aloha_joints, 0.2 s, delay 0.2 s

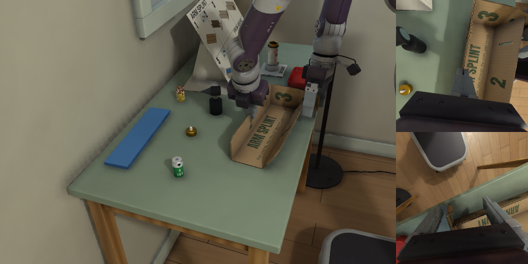R joints -12 11 62 100 82 11 -56, 327 -87 43, 6 21 -98, 22 95 22, 94. L joints -11 52 9 92 46 32 53, 480 22 67, -2 -38 -92, -99 12 -3, 2. Torso joints 712. Base. Camera 282 863 620, 32 -75 -58, -93 -35 -6
[-0.189, 0.908, 0.160, 1.608, 0.798, 0.560, 0.928, 0.02, -0.214, 0.187, 1.084, 1.741, 1.430, 0.197, -0.980, 1.00, 0.712, 0.000, 0.000, 0.000]

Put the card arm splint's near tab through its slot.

[-0.192, 0.925, 0.166, 1.596, 0.813, 0.544, 0.916, 0.00, -0.199, 0.368, 0.775, 1.873, 1.408, 0.187, -0.707, 0.81, 0.711, 0.000, 0.000, 0.000]
